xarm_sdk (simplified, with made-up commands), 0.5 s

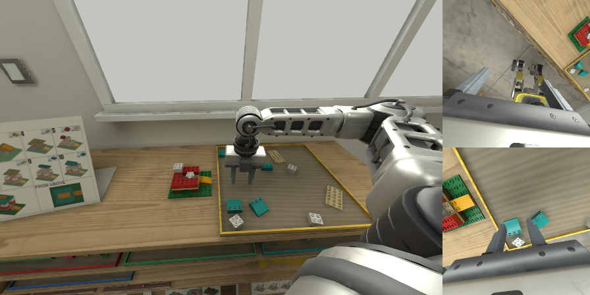R 358 -286 96, 1 0 -100, -59 -81 0, 43. L 338 221 397, 0 0 -100, 0 -100 0, 110. Base. Head -33 35. Camera 114 -48 459, 69 -45 -57, -54 -84 0
right.set_servo_cartesian([358.4, -286.4, 96.1, -179.8, -0.3, -36.0])
right.set_gripper_position(329)
left.set_servo_cartesian([337.9, 220.9, 397.1, 180.0, 0.0, 0.0])
left.set_gripper_position(850)
base.move(0.0, 0.0, 0.0)
head.move(-33.0, 35.0)

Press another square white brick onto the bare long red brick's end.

right.set_servo_cartesian([255.8, -358.7, 81.9, -179.8, 0.1, -40.2])
left.set_servo_cartesian([337.8, 220.9, 397.1, 180.0, -0.1, 0.0])
